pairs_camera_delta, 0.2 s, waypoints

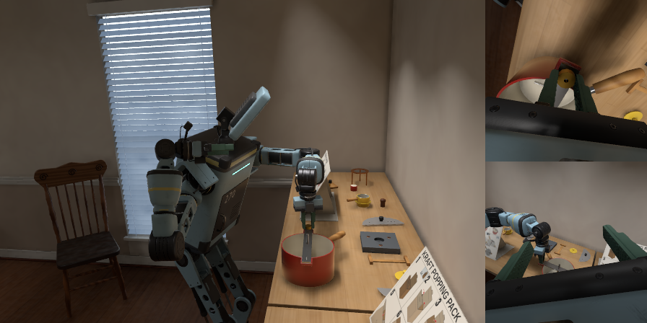R -52 -40 1326, 98 -3 18, 17 -10 -98, 110. L 268 261 1577, 6 96 27, 100 -7 1, 25. Base. Camera 838, -5 -96 -27

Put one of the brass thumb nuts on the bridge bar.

R: position x=+0 y=+0 z=+0 | L: grip=+11 | base forward=+0 left=+0 turn_left=+0.0
